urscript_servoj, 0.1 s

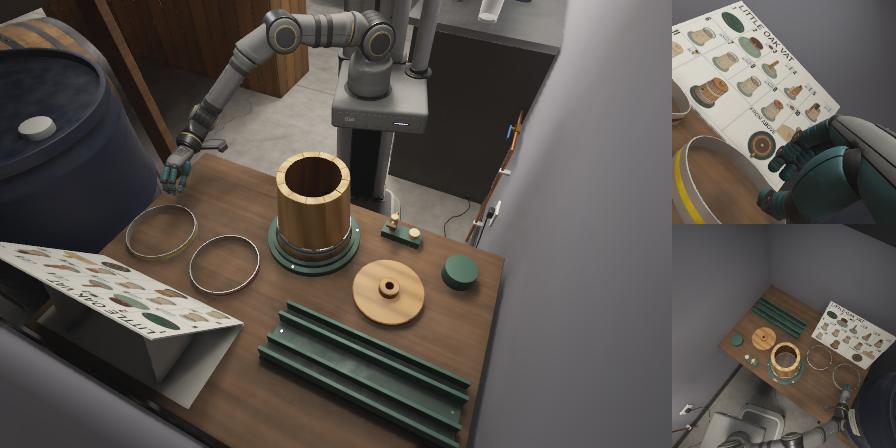R joints 64 73 6 61 -77 -47 46, 504 -469 862, 58 -11 -81, 79 -18 59, 17, tips 13 26 104, 20 54 105, 6 56 105. Torso joints 575. Base. Camera 1113 24 1557, -62 -7 -78, -13 99 2
servoj([1.1123, 1.2743, 0.0968, 1.0641, -1.3380, -0.8160, 0.8016])
rq_move(201)
set_thumb([0.013, 0.026, 0.104])
set_index([0.020, 0.054, 0.105])
set_middle([0.006, 0.056, 0.105])
set_torso([0.575])
set_base([0.000, 0.000, 0.0000])

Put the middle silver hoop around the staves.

servoj([1.1102, 1.3775, 0.0968, 0.9756, -1.3185, -0.8225, 0.7641])
rq_move(193)
set_thumb([0.013, 0.024, 0.104])
set_index([0.020, 0.055, 0.105])
set_base([0.000, 0.000, 0.0001])
